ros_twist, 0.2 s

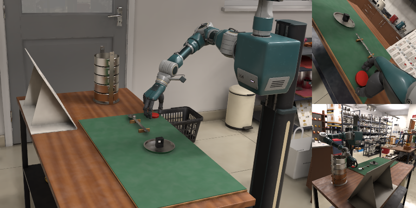R 346 -321 27, 0 0 -100, 90 43 0, 60, tips 15 9 125, 24 84 125, 7 84 125, -10 40 66, -21 39 60. Base. Camera 1129 1317 737, -41 -85 -34, -91 41 5

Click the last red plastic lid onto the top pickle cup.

twist: {linear: {x: 0.000, y: -0.001, z: -0.012}, angular: {x: 0.00, y: 0.00, z: 0.00}}
gripper: {position: 0.061}
thumb: {thumb_x: 0.000, thumb_y: 0.000, thumb_z: 0.000}
index: {index_x: 0.000, index_y: 0.000, index_z: 0.000}
middle: {middle_x: 0.000, middle_y: 0.000, middle_z: 0.000}
ring: {ring_x: 0.000, ring_y: 0.000, ring_z: 0.000}
little: {little_x: 0.000, little_y: 0.000, little_z: 0.000}
cmd_vel: {linear: {x: 0.000, y: 0.000}, angular: {z: 0.00}}
